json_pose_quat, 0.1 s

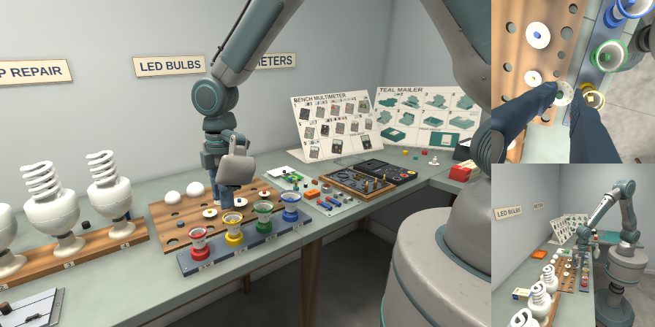R 423 316 90, -2 1 -100, -100 0 2, 28. Base. Camera -42 502 385, 82 -43 -37, -48 -87 -6
{"arm": {"position": [0.423, 0.316, 0.090], "rotation": [0.004, 0.709, -0.706, -0.008], "gripper": 0.028}, "base": [0.000, 0.000, 0.000]}

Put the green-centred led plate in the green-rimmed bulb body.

{"arm": {"position": [0.391, 0.275, 0.099], "rotation": [0.013, 0.708, -0.706, -0.012], "gripper": 0.025}}
